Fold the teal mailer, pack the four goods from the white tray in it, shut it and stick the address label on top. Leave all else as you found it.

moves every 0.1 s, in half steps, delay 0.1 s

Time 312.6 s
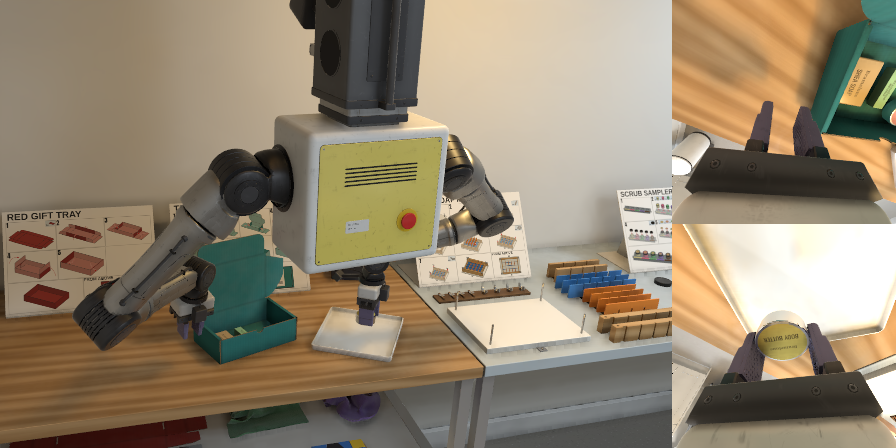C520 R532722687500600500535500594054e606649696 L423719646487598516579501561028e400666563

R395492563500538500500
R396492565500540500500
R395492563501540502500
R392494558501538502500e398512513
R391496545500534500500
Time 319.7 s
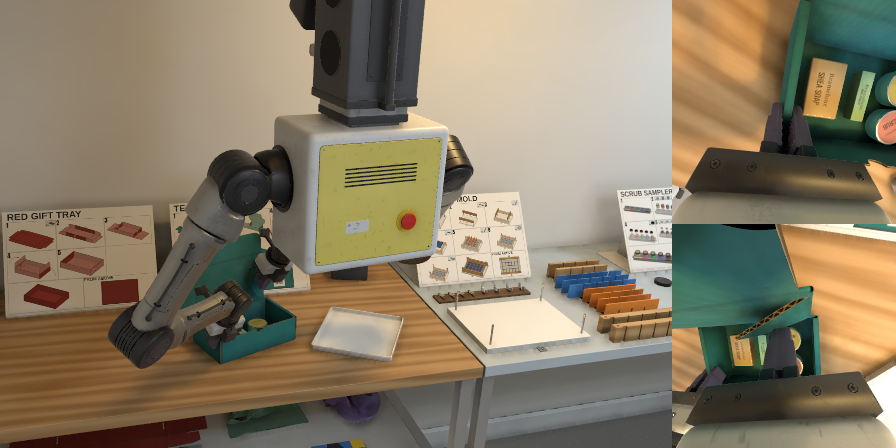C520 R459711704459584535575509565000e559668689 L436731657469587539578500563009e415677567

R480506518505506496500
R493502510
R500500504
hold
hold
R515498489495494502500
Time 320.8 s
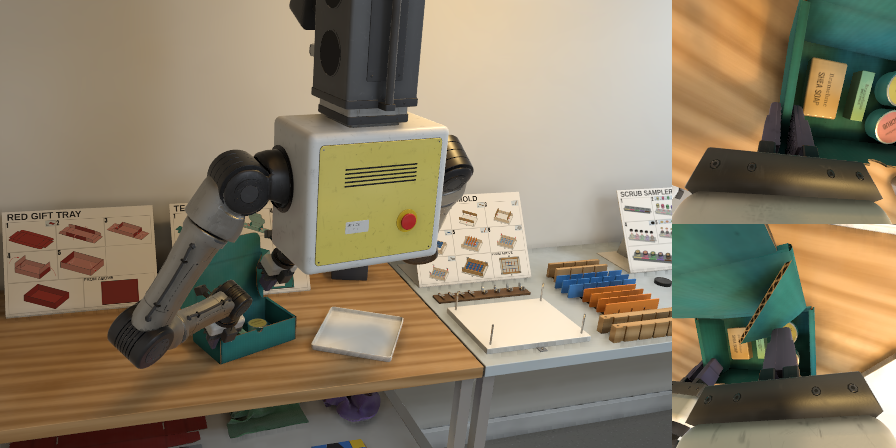C520 R467710701455584529571514569000e571667690 L436731657469587539578500562021e415677567

R555506501502504495500 L500496500
R549506491508510488528 L500490500
R535520471509512485500 L496466500497502499500
R524540456509514485500 L491436500497504497495
R512560464507510490500e489524470 L472432495491514484500
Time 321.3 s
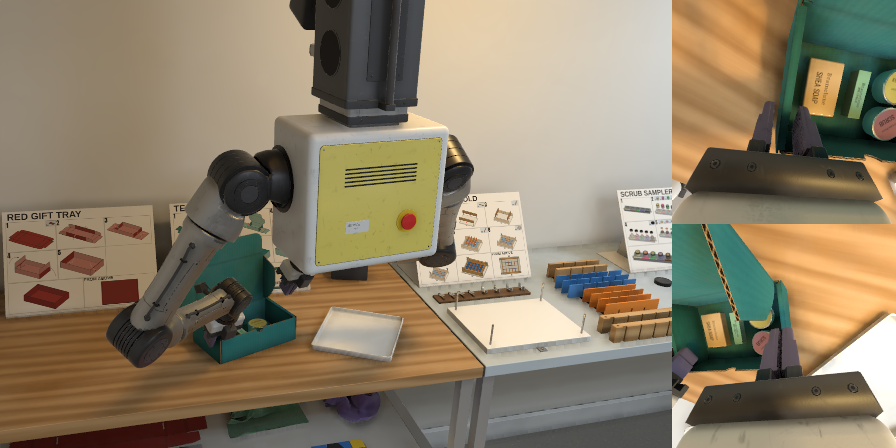C520 R480714697465586536576504564011e577671685 L436726657470587539579500561025e412676567

R504572480 L446448487480528472489
R500566496501500497500 L431462490475538465500
R499552498501500497478 L434474491474542461492
R500534500500500500500 L437480498475546461500
L442482507479548463492
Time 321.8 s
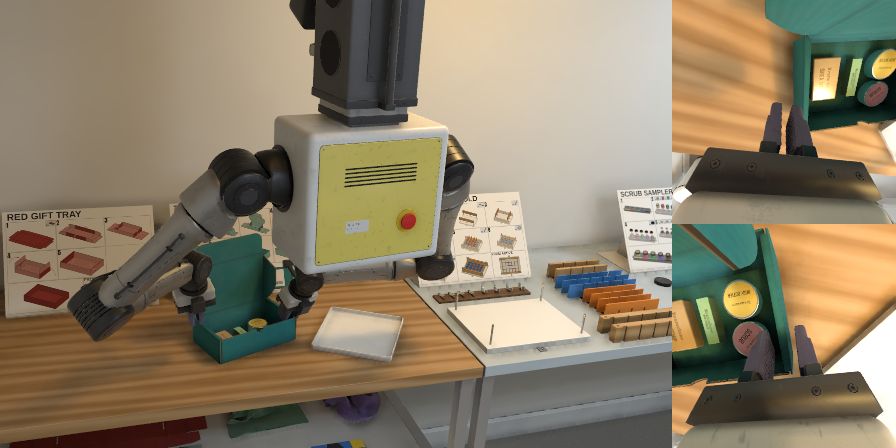C520 R481730693470587540579499562028e575674680 L423714655502597526591488539009e394661567

L446482516480548465500
L446484522480548465500
L447486544485540472500
L447490568492526482500
L472494570496514491500
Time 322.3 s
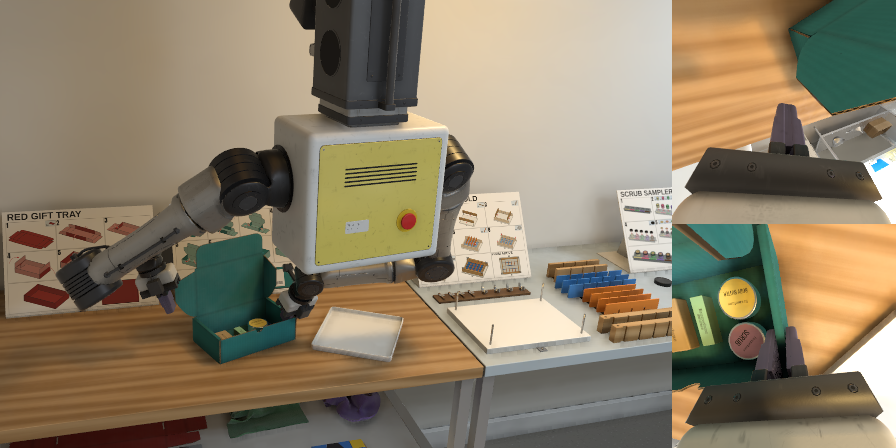C520 R481731693469587539578500562009e575675680 L406710663540592498592460501000e388653586

L505498555497506497500
L519502531
L510502513
hold
hold
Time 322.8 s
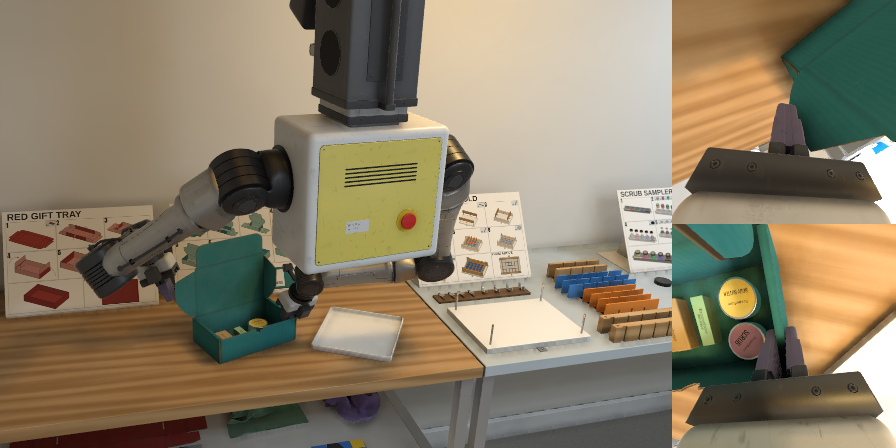C520 R481731693469587539578500562009e575675680 L406709673542591494591458498000e391654595

L513500481502498499500
L525502464506496499500
L532504459511488499500
L537506466514482498500
L540506473519476498500
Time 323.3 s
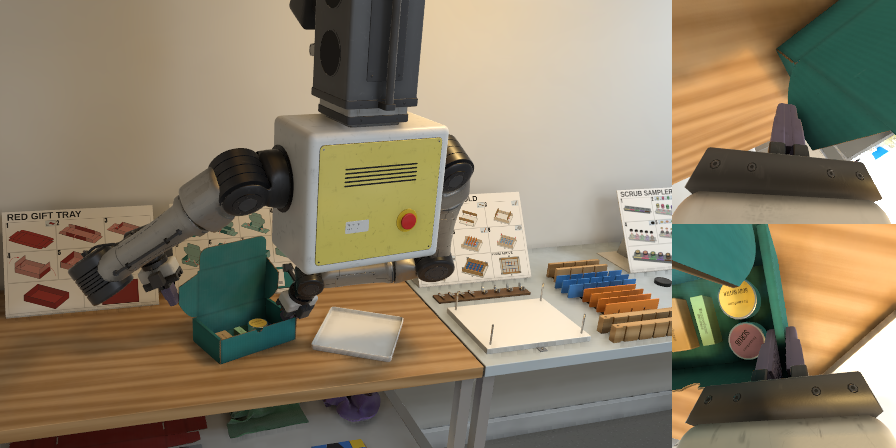C520 R481731693469587539578500563009e576674680 L411710666542591503591458502000e389655582

L543506483522472501500
L543504493524470504500
L543502502524470509500
L540502510521472512500
L539500517519472513500
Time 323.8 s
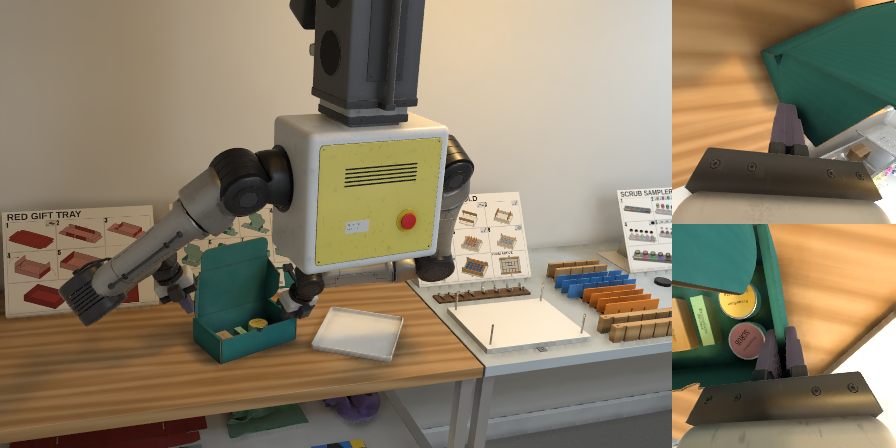C520 R481731693469587539578500563009e576674680 L421711663535589529590459516000e391658570

L533498524518472516500
L528496531515472519500
L522496538511470524500
L517498543509470524500
L511500543505472524500
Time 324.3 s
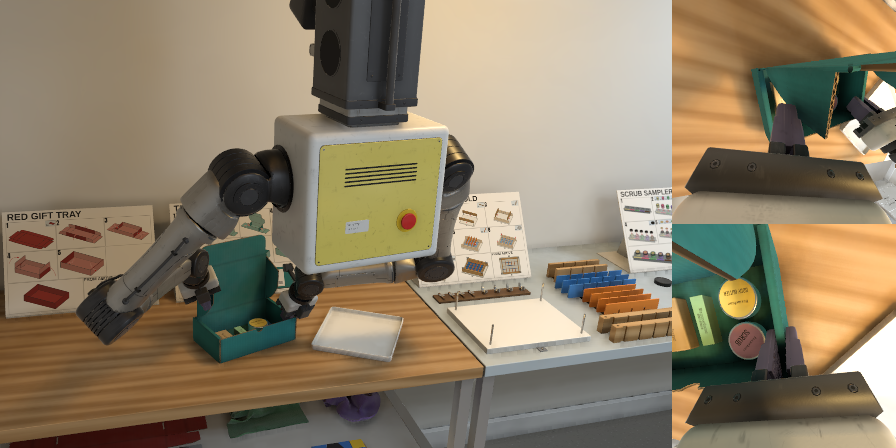C520 R481731693469587539579500562009e575675680 L430710671505587550589473537000e404670572

L505502544503472525500
L498502545500474524500
L495504542497478521500
L487506539496484515500
L485508531495490509500
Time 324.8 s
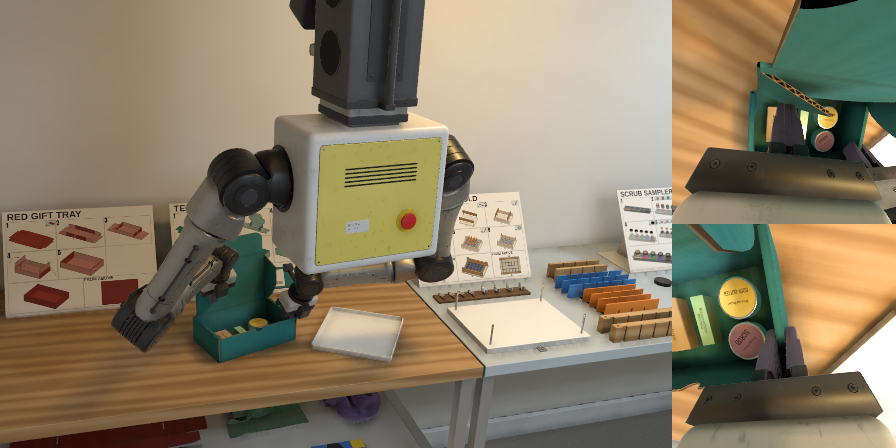C520 R481731693470587540579500561009e575675680 L430711683476584549581490557000e415677584

L489504518
hold
hold
hold
L509498476503510492500e480492472
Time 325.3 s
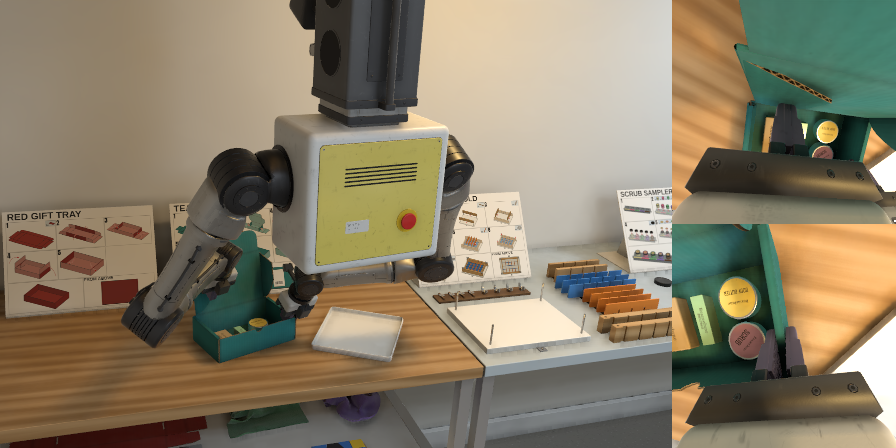C520 R481731693470587540579500561009e575675680 L429711686472584546580493560000e416677587

L520496451505518487500e468486444
L516498438502514490500
L509500439
L492502440
L479502444498502501510
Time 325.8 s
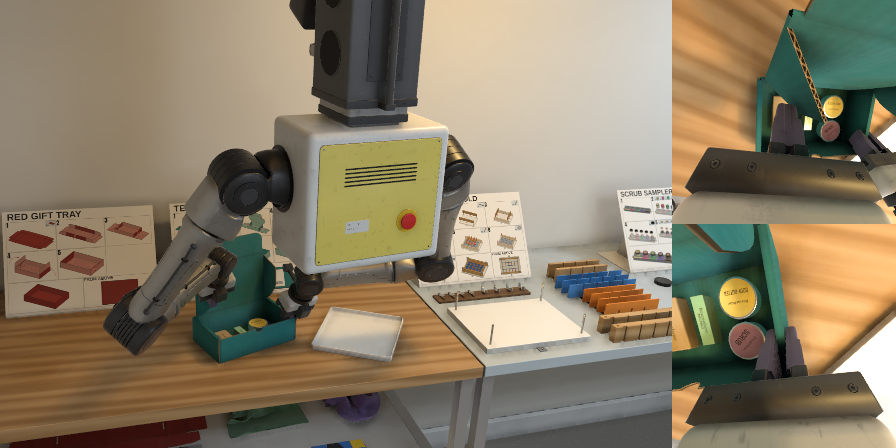C520 R481731693469587539579500562009e575675680 L431711671482585550584487552000e409674571

L477488455490512507508
L482470466479524512515
L486452478470536516500
L490440487463546521524
L492436497464552518500
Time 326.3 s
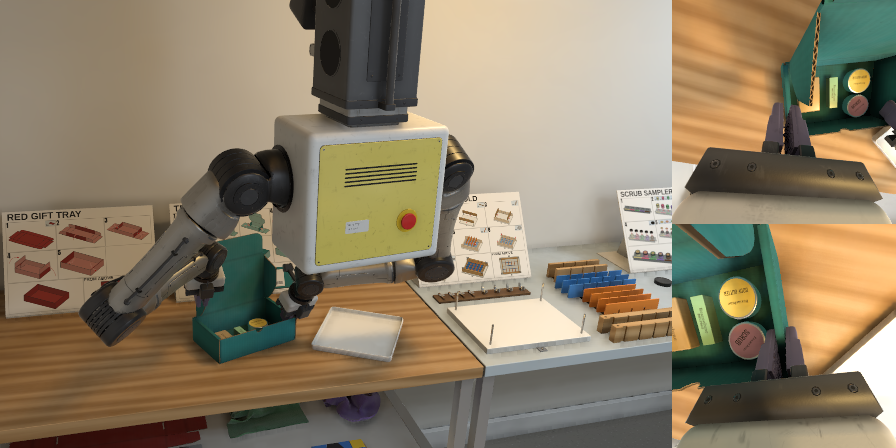C520 R481731693469587539579500562009e575675680 L426701662483592536595506530016e398665572

L490438507466556513516
L485440520468560508500
L483442530472562502507
L482444537473562499500
L483446539475562498508
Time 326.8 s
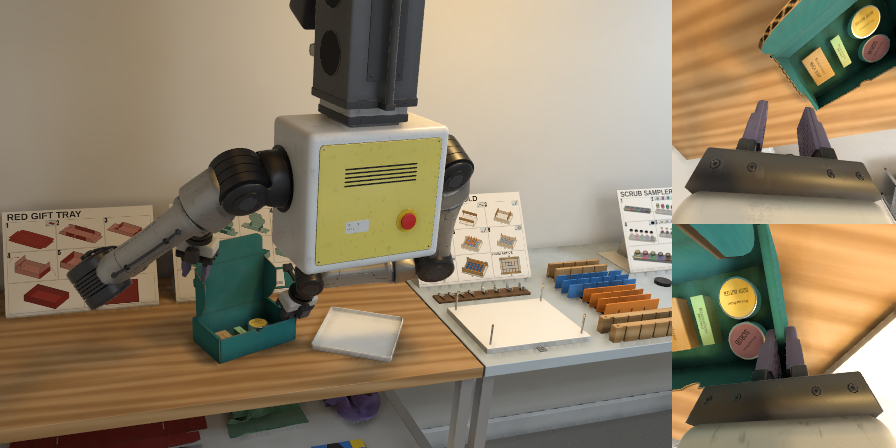C520 R481731693469587539578500562009e575675680 L422685668492598517595513471039e388653589

L486446542476562496500
L493452547478560495500
L522472563483552497500
L554498574488542497495e526476600
L576518575493528499500e538486597
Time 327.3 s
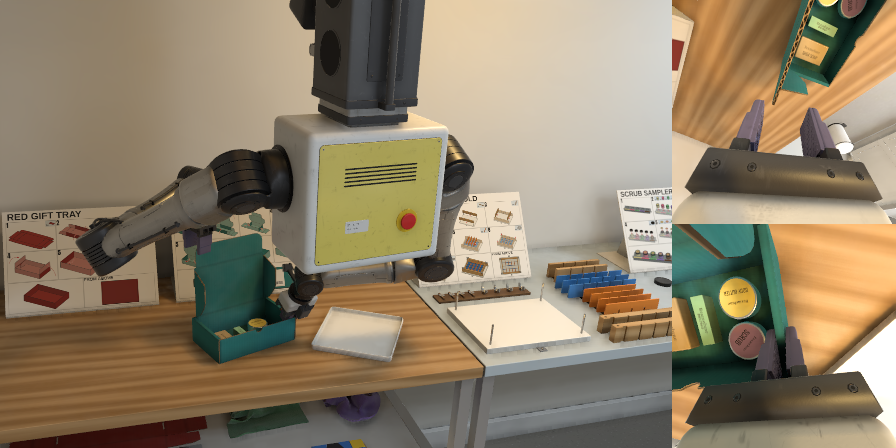C520 R481731693469587539578500562009e575675680 L426676683500600501568500426047e390644611

L578528570498514501500e553506583
R502500499 L573530554500506500500
L554522541503504501500
L528512522503502501460
L508504507500500500460
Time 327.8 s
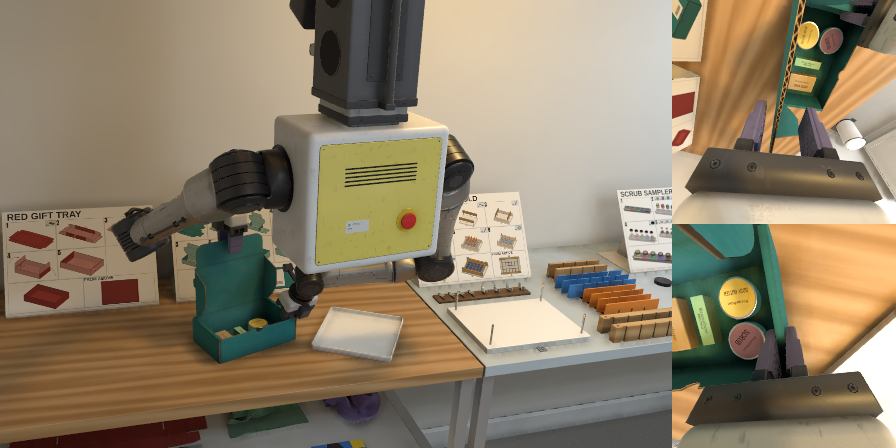C520 R481731693469587539578500562009e575675680 L442682696499600500561500421038e400646626

L498500501500500500467
L500500500
hold
hold
hold
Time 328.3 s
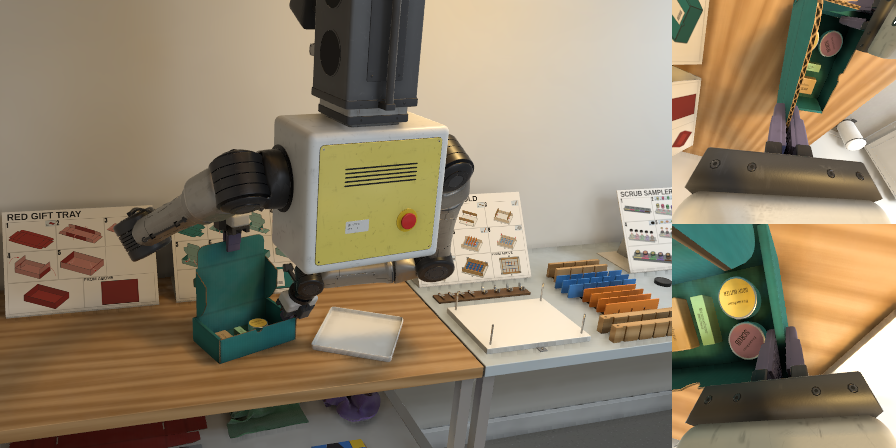C520 R481731693469587539579500562009e575675680 L442682697499600500561500421002e401646627

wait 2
L503502497513500509500
L504502494526500519500
L506502493531500523500
L504504494531500523500
L504504494532500523500
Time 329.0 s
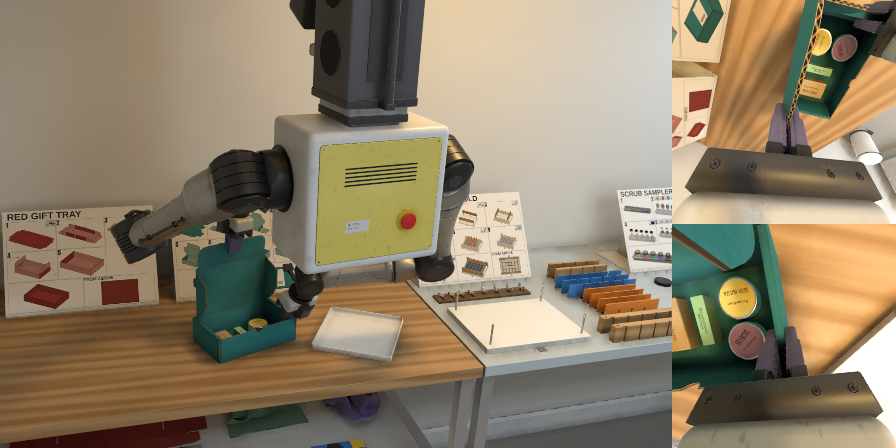C520 R481731693469587539579500562009e575675680 L443682695488598514561519423002e400647624

L502506495533500524500
L503508497533502524500
L503508497533502524500
L503508497532500523500
L503510497531500523500
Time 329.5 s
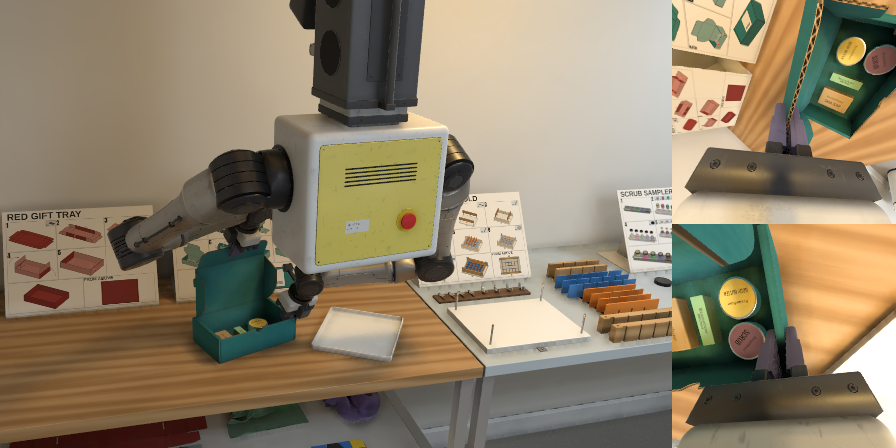C520 R481731693469587539579500562009e575675680 L444684694465583544551556435003e399651619

L501510497531500523500
L501512497532500523500
L501512497531500523500
L501512497531500523500e506512495
L499512498531500523500
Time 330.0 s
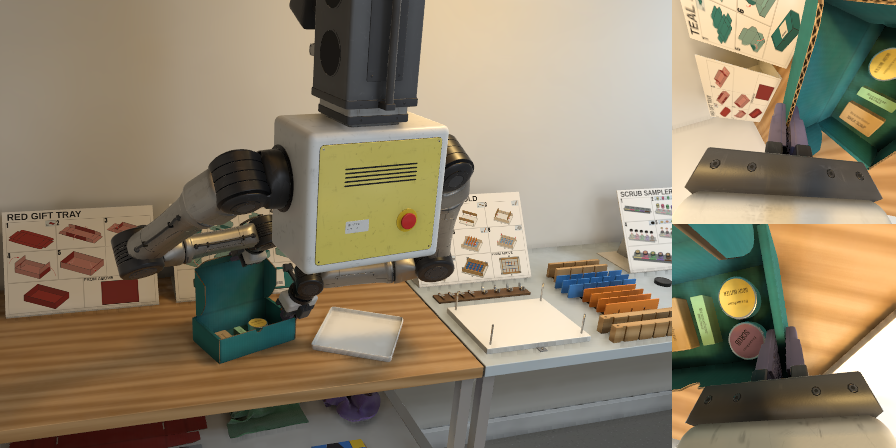C520 R481731693469587539579500562009e575675680 L445686692449557565535582455002e402655617

L498512501531500523500
L498514501531500523500
L500514500530500522510
L499516498517500514508
L501520497506500504518
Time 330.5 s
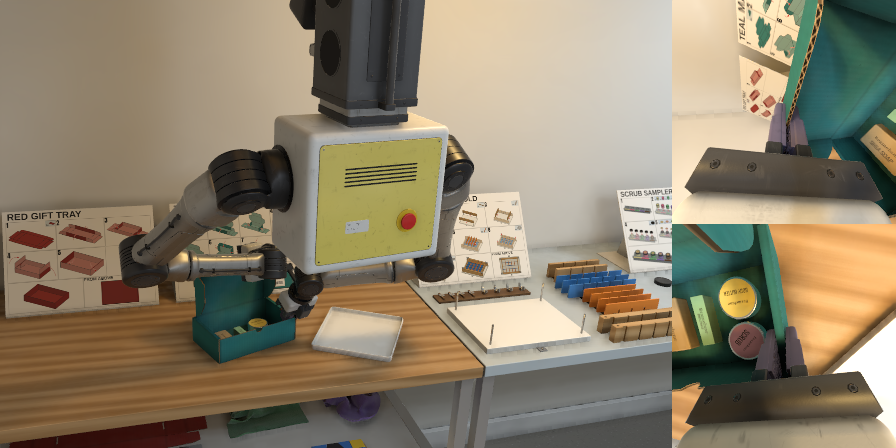C520 R481731693469587539579500562009e575675680 L445688692441527576517596479002e405659616

L501526497496500495500
L504534494489500490529
L503532497483500488500e499500498
L501532497480500485516e496498500
L498530501473500479500e493496499
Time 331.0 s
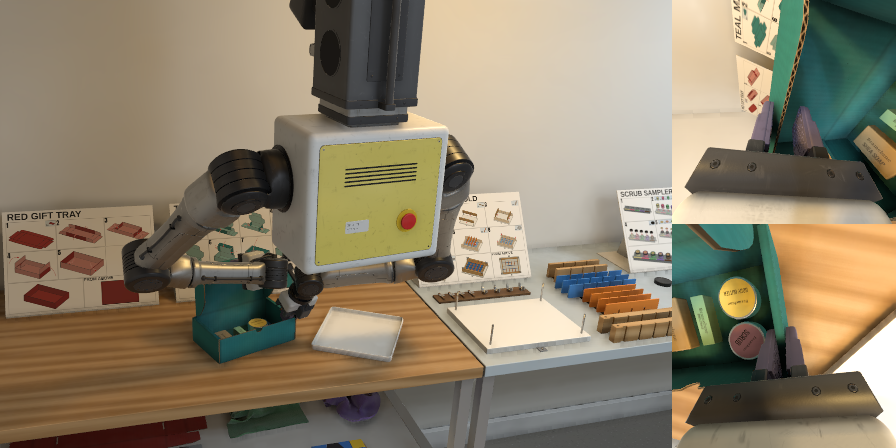C520 R481731693469587539579500562009e575675680 L446694691441530575519595476033e406660615

L495530504469500477500e492494497
L492526510469500477500e491490500
L489520514473500479500e491488504
L492512510483500488500
hold
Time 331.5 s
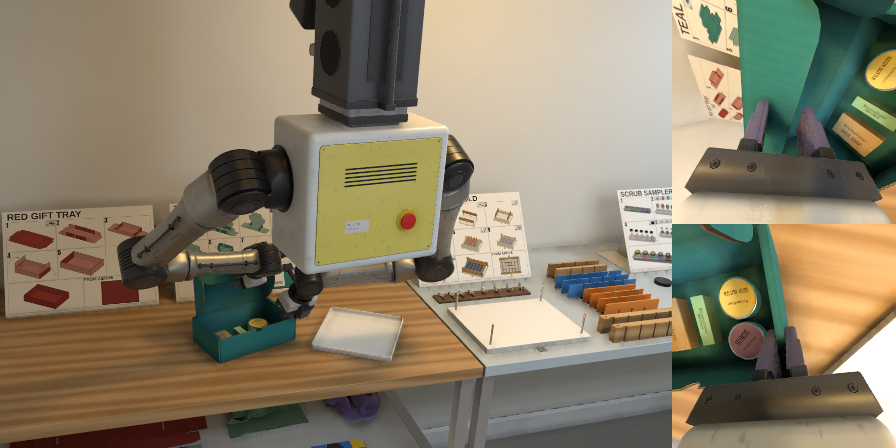C520 R481731693469587539579500562009e575675680 L444700694450558564536581454037e403658615

hold
hold
L508498488484500490500
L516488477473500479500
L518480476469500475500
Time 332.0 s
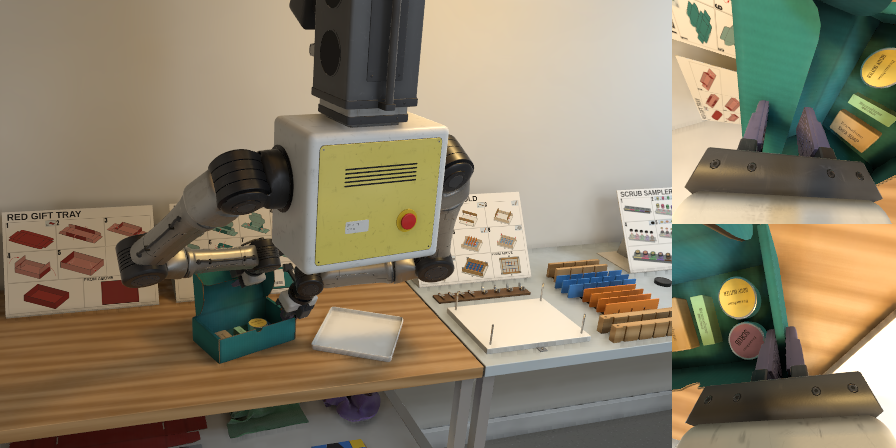C520 R481731693469587539579500562009e575675680 L446699692454566559540575448037e402657615

L518476476467500476500
L514472483467500476500
L508468490467498476505
L504462494469498477500
L501460497472500478515e489474518
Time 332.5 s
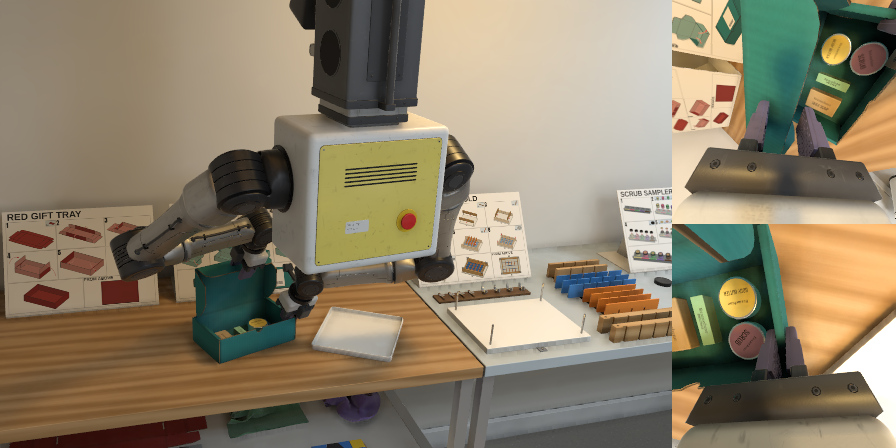C520 R481731693469587539579500562009e575675680 L449692687469587539553549431037e401654617

L498460501473500479500
L494464507474500481520
L487478519476500482500
L478494530478500481500
L478508530482500484500
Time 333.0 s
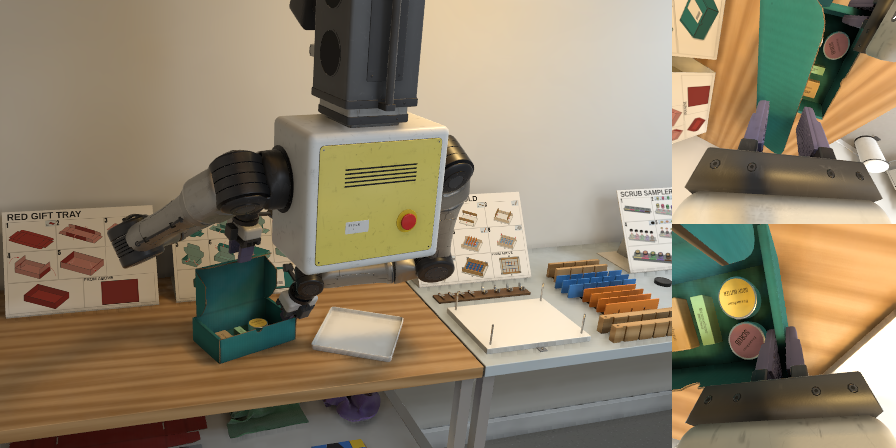C520 R481731693469587539579500562009e576675680 L447683690489598513561517422037e399648623

L484518523483500488515
L493528510483500488500
L501534497483500488500
L505538491483500488500
L505538491483500486495
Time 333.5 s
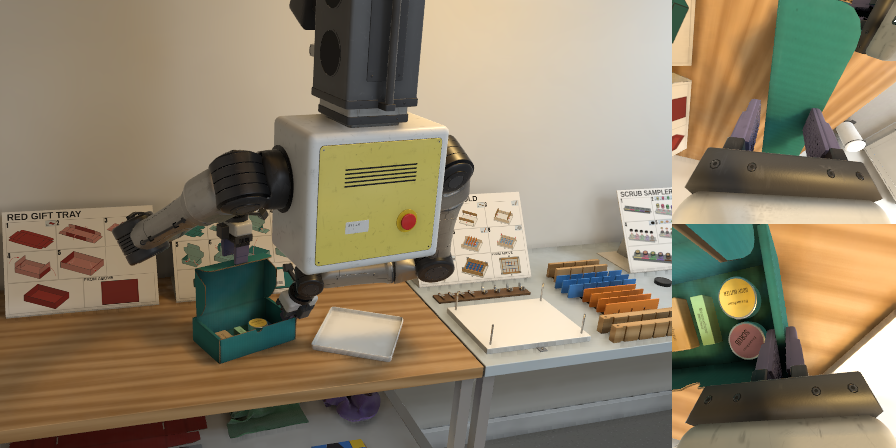C520 R481731693469587539579500562009e575675680 L445689693502600497561496421052e402649625

L504536494482500484500
R500500500500500500515 L503534497479500483494
L501532497476500482500
L501530497477500484495
L501522497490500493500
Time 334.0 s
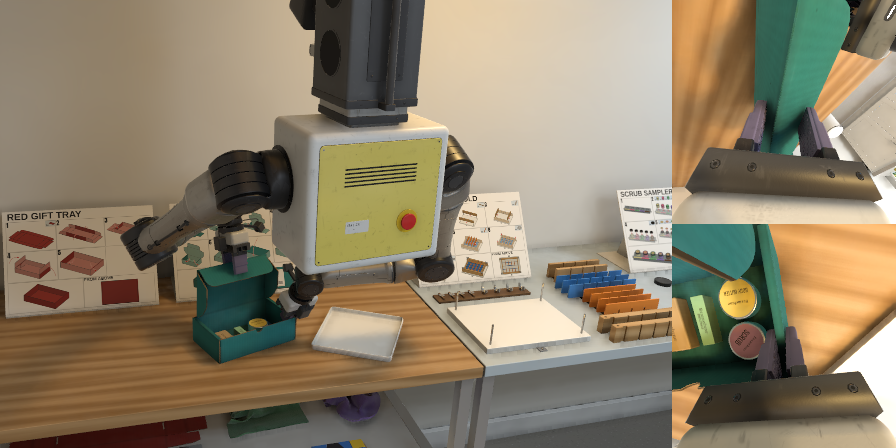C520 R481731693469587539579500562011e576675680 L446697692517596479559473424042e406652627

L503518497503500503500
L504512494510500508500
R500494500 L505508491512500512500
R500466500 L507510490512500512497
R504436505504500498500e508482523 L508510490513500509509
